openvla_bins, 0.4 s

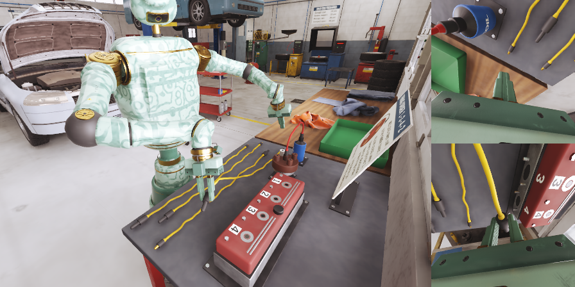R -27 164 630, 10 99 9, 93 -6 -37, 20. L 362 -96 1098, 35 75 56, -84 -1 54, 0. Base. Camera 588, -2 -89 -46

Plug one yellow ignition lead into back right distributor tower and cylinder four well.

128 128 128 128 128 128 0 128 136 132 134 131 130 81 128 128 128
